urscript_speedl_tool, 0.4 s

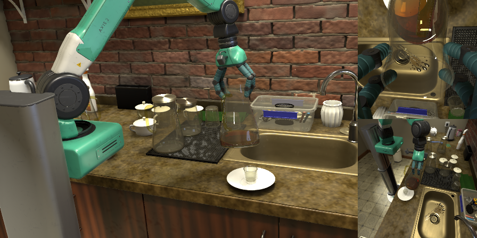R 157 339 1187, 12 99 -6, -89 14 43, 62, tips 19 -39 146, 18 39 146, -18 36 146, -18 -36 146. Camera 608, -3 33 94, 100 8 0

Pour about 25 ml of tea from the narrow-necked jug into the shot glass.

speedl(in_tool([0.111, -0.080, 0.030, 0.26, 0.48, -0.30]), a=5)
rq_move(161)
set_thumb([0.000, 0.000, 0.000])
set_index([0.000, 0.000, 0.000])
set_middle([0.000, 0.000, 0.000])
set_ring([0.000, 0.000, 0.000])
